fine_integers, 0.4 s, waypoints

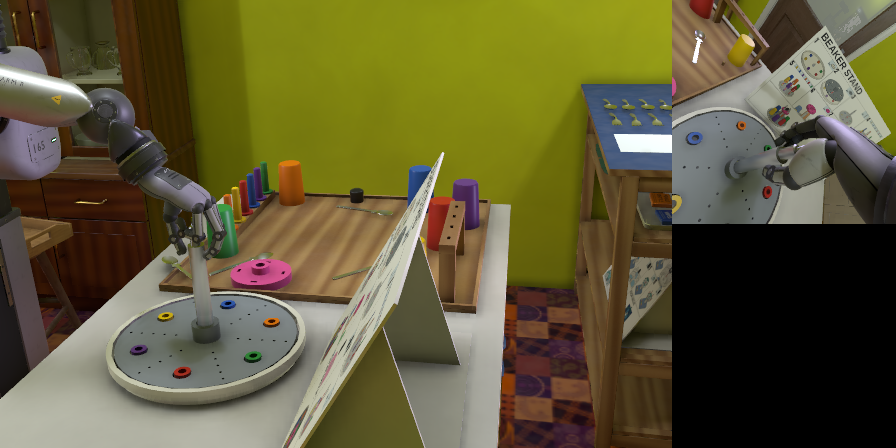R 537 -300 956, -1 0 -100, 100 -6 -1, 28, tips 13 19 104, 19 60 106, 5 59 105, -8 34 55. Base. Camera 944 -1129 1336, -23 90 -37, 97 23 -4
53674,-29985,95597,-22794,-21532,113,2785,1260,1919,10445,1949,6002,10556,517,5926,10477,-846,3401,5518,0,0,0

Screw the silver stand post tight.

53753,-30123,95547,-12353,-28926,61,2779,1260,1885,10444,1979,6076,10475,513,5916,10478,-844,3408,5491,-3,0,-1
